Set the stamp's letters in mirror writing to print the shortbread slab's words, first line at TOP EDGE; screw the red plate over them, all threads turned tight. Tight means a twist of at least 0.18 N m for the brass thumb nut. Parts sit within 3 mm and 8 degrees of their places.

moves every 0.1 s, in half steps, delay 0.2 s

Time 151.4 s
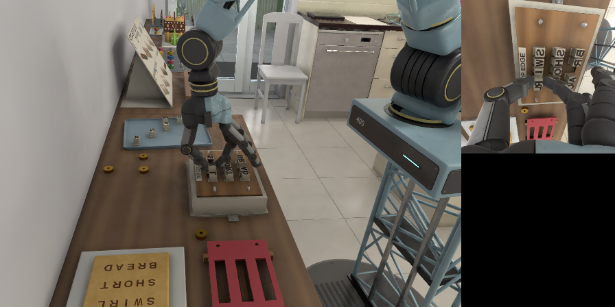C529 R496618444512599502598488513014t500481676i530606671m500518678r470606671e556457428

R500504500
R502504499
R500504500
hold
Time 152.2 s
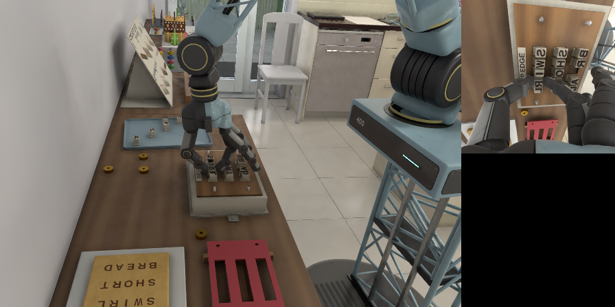C529 R496620444512599502598488513014t500481676i530606671m500518678r470606671e555458428

R500504500t500502499m500497499
R501506502t500499500m500499500
Rm500501500
R498502501t500499500
Rt500498500m500501500
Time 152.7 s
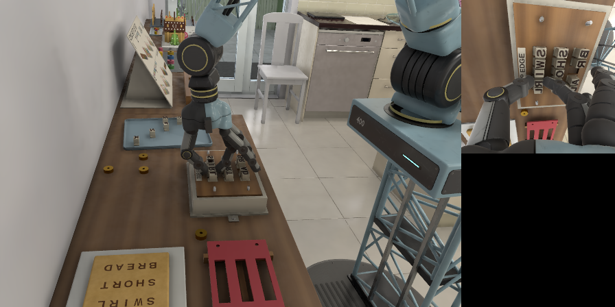C529 R496621444512599502598488513015t500481676i530606671m500519679r470606671e554458428

Rm500501500
R500500500t500494501m500504500
R500496500t500493501
R500488500m500505500
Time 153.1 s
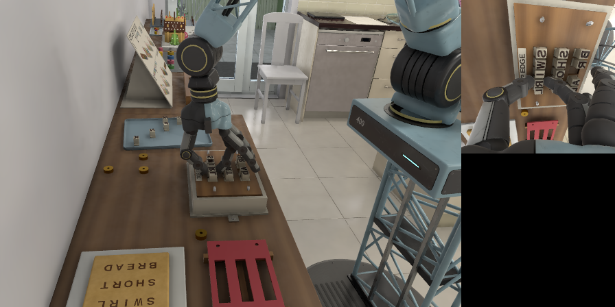C529 R496621444512599502598488513017t500481675i530606671m500520679r470606671e554458428

R499478503500498500500t500497500
R498468508500488500500i500505497m500500499r500505497
R497466514500476500500t500501500i500512492m500498500r500512492
R494476529500452500500i500513491m500497500r500515490
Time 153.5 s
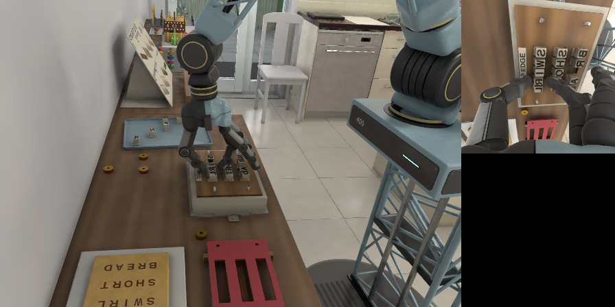C529 R495618444512599502598488513027t500475676i530606671m500525679r470606671e556457428

R491490543500428500500t500501500i500512491m500498500r500512490
R488500554500412500500i500509493r500508493
R487502557500406500500r500505496
R488500558500404500500r500505496
